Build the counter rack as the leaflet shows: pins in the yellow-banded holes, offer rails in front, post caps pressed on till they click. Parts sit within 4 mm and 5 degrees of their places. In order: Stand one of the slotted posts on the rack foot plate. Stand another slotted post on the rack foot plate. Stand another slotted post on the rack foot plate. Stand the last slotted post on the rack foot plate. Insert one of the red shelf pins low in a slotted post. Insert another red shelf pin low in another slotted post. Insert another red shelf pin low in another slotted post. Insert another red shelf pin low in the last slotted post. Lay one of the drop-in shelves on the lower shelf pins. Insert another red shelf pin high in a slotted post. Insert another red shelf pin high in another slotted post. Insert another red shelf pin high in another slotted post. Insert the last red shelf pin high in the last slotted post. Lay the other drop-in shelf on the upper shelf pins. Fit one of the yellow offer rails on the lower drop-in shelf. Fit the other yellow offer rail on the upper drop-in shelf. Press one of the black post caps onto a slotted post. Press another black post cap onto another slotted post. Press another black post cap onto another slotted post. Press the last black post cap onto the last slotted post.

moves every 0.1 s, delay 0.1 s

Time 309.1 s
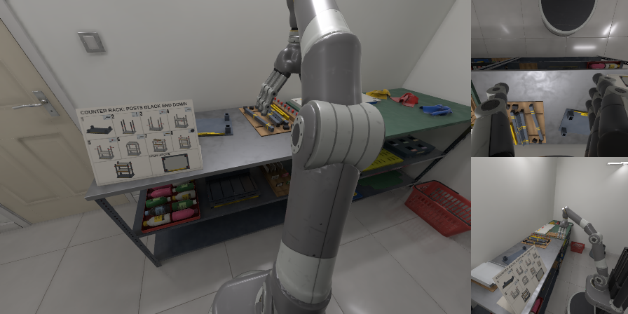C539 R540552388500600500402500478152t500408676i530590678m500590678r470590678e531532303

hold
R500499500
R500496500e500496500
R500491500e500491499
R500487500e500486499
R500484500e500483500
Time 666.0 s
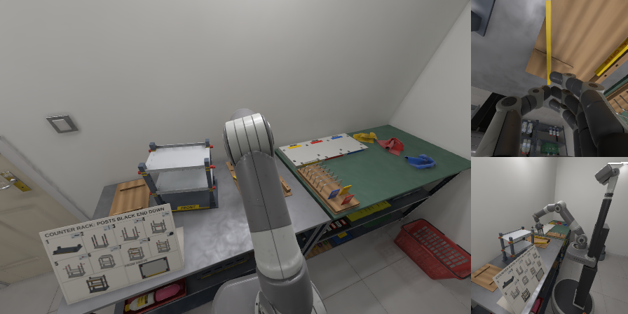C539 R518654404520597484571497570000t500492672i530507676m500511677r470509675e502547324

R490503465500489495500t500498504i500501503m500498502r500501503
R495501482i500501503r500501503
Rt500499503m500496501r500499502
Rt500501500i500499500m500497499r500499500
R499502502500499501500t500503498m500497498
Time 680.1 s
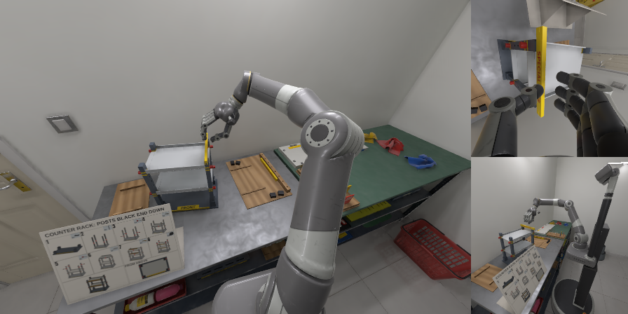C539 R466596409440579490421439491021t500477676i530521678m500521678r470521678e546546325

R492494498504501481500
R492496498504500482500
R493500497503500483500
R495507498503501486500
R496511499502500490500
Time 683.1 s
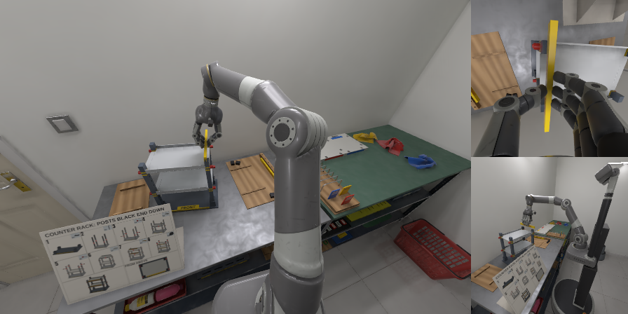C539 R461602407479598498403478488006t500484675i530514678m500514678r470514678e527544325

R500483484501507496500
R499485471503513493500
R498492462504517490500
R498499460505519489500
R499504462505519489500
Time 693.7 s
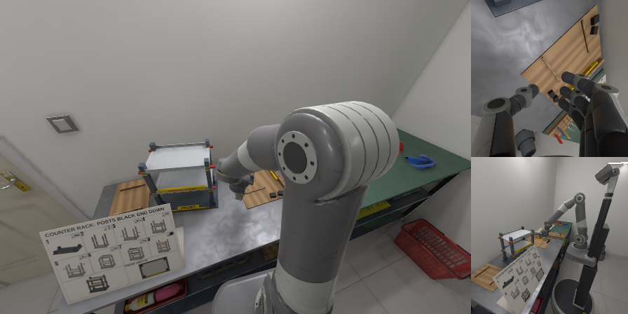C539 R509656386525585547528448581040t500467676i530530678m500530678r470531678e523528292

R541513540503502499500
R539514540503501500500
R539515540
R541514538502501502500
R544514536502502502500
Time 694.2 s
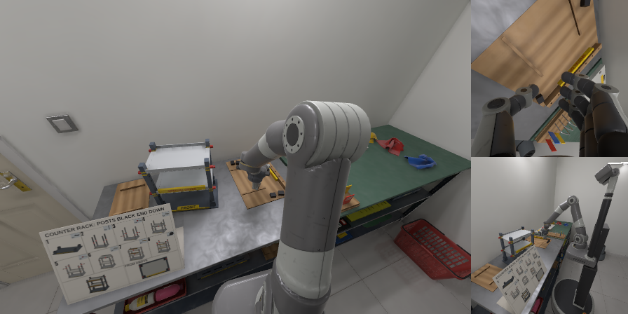C539 R532664408528584547531446578040t500467676i530530678m500530678r470531678e531534309

R547513532502502502500
R548513530501503503500e527517522
R547514527501503503500e530519521
R543517524501503503500
R530518517500502502500
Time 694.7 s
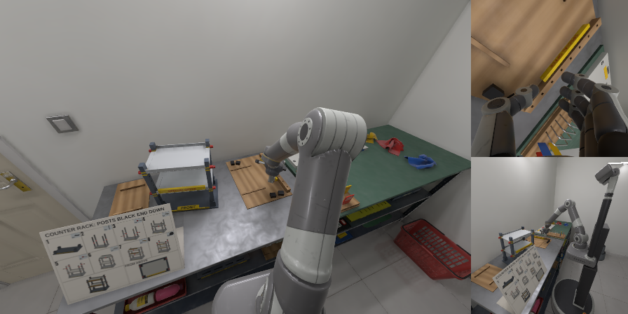C539 R558672425526585547538447576040t500467676i530530678m500530678r470531678e544544322

R516516510500501501500
R506509505
hold
hold
hold
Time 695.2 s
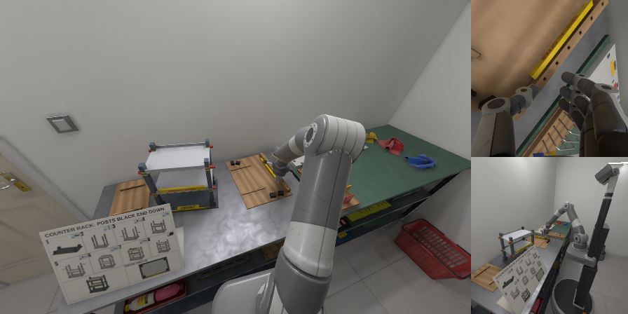C539 R567678430525585546541448575040t500467676i530530678m500530678r470531678e550550328

R498509500501500500500
R496518500
R496521500
R499517501501500499500
R501510502
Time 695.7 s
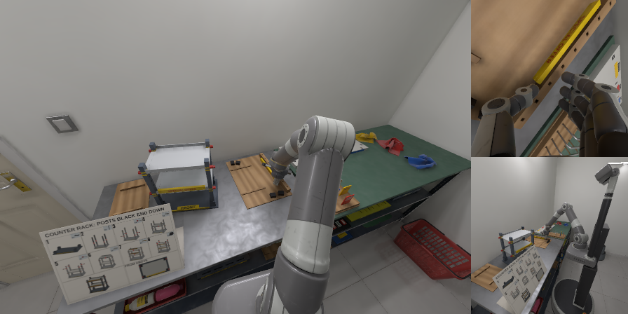C539 R566685430525585547541447574040t500467676i530530678m500530678r470531678e548552332

R500504504500500500500
R498500505
R494500505
R491500506
R491500506
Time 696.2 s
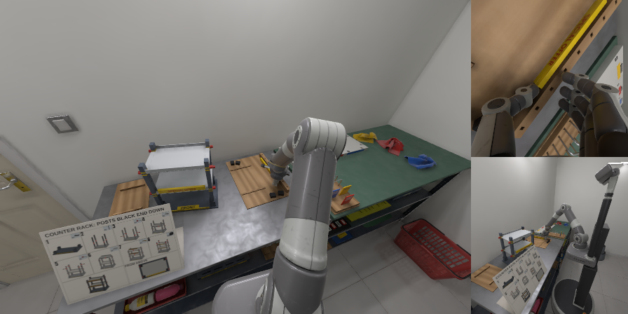C539 R565687432526585547541447574040t500467676i530530678m500530678r470531678e546554335

R492500506
R492500505
R494500503
hold
R500499500
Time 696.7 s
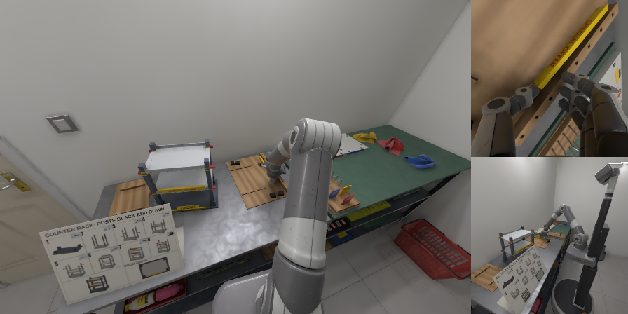C539 R561688435526585547541447574040t500467676i530530678m500530678r470531678e545556336

hold
hold
hold
R504500501
R509500502
R510500503
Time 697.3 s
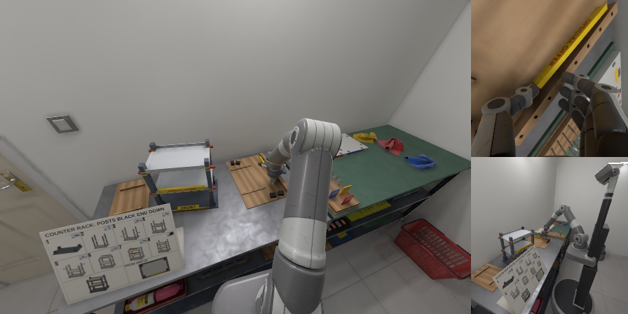C539 R562687435526584547541446574040t500467676i530530678m500530678r470531678e545556336

R508500503
R504500503
R500500503
R494500502
R488500499
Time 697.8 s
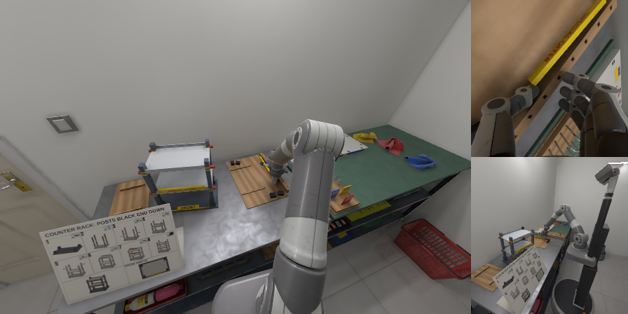C539 R564687437526585547541447574040t500467676i530530678m500530678r470531678e547557336

R486500498e495499500
R486499498
R487500498
R485500497
R485500497
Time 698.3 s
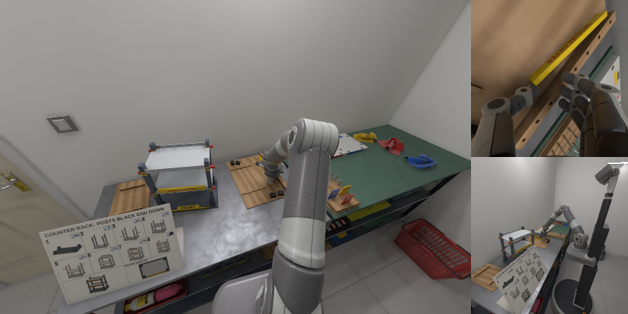C539 R557687436526584547541447574040t500467676i530530678m500530678r470531678e544556337

R487499498
R488500498
R490499498
R495492498
R500485498
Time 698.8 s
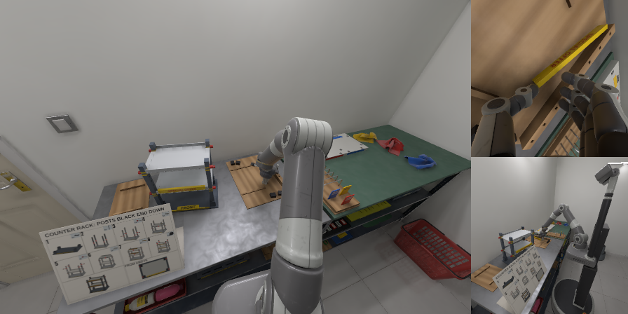C539 R550687434526584547541446574040t500467676i530530678m500530678r470531678e540555336

R502480498
R501480500
R500488500
R500496500
R500500500
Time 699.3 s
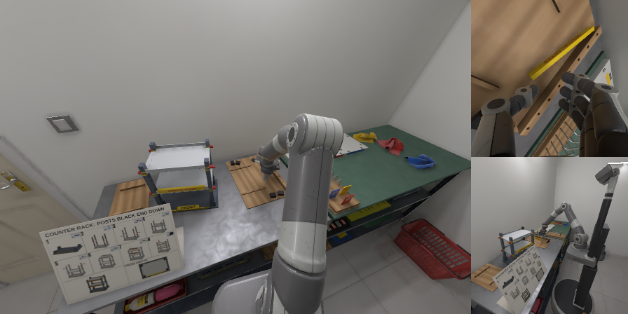C539 R550678434526584547541446574040t500467676i530530678m500530678r470531678e541550332

hold
R500499501t500504500i500496500m500496500r500495500
R498494505500503500500t500507500i500494500m500494500r500493500
R497490510500506501500t500504499i500498499m500498499r500498499
R494494517500510501500t500502500i500497500m500497500r500497500
R493501521500513501500t500504500i500496500m500495500r500495500
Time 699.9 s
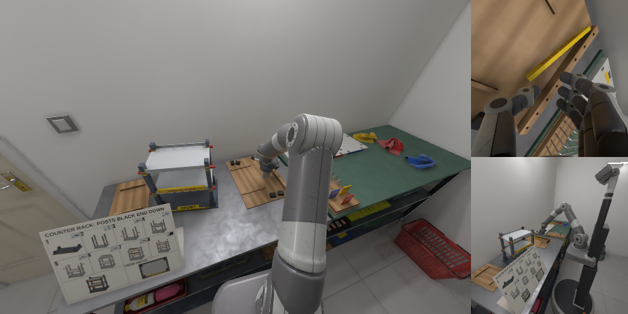C539 R550676436527585546544447572031t500472676i530526678m500526678r470526678e541551332

R492505521499514502500m500496500r500496500
R495504517498514502500i500496500m500495500r500495500
R497502513497514503500t500501500i500499500m500499500r500499500
R497501510497515504500t500506498i500497499m500497499r500496499e501518514
R497500509497515505500t500502500i500498500m500499500r500499500
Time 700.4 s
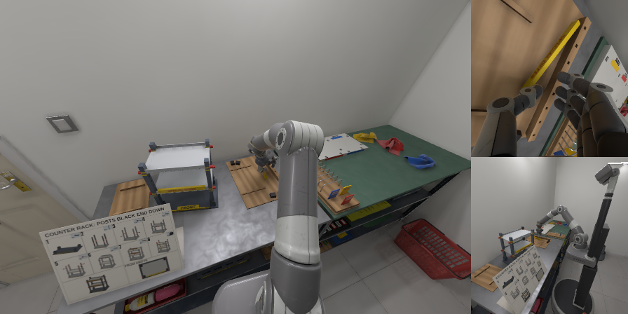C539 R547677446534587535564451559023t500475675i530522678m500521678r470521678e537560342

R499499508496515506500t500503500m500498500r500498500
R498499508497514506500t500507498i500496499m500496499r500496499
R498499508497514506500t500501500i500499500m500499500r500499500
R498498507497514505500t500499501i500500501m500501500r500501500
R498498507498514505500m500502501
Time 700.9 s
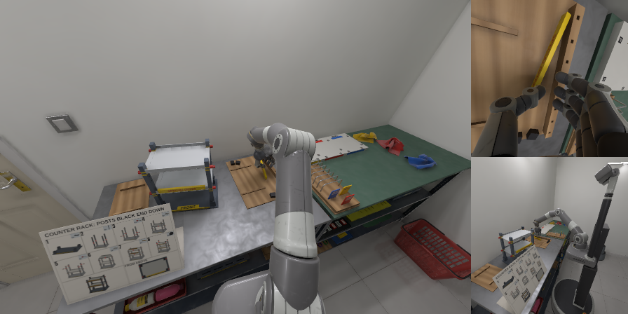C539 R546677450532593519583463541014t500481674i530518677m500518677r470518677e538570349

R498498507498513505500
R498497507498512505500
R497498507498511504500
R497498507498510504500t500499500
R497500506498509504500
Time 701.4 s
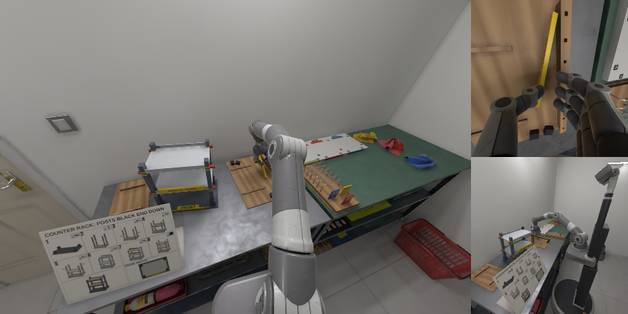C539 R545676453526596508594472520018t500479676i530520678m500520678r470520678e536580354

R498503505498509503500
R499509504499507502500
R499512503499504501500
R499508502
R499503501
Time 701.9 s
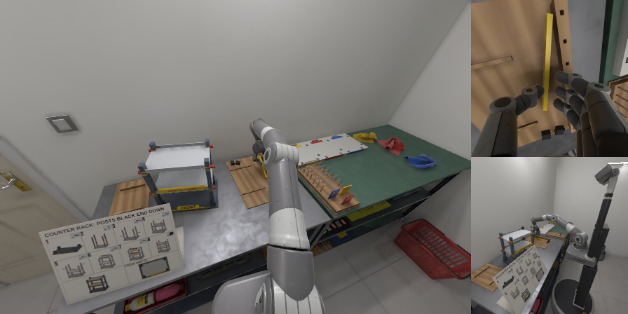C539 R544679456522598501597478508019t500478676i530520678m500520678r470520678e534590359

hold
R501500499
hold
R500501500
R500508500
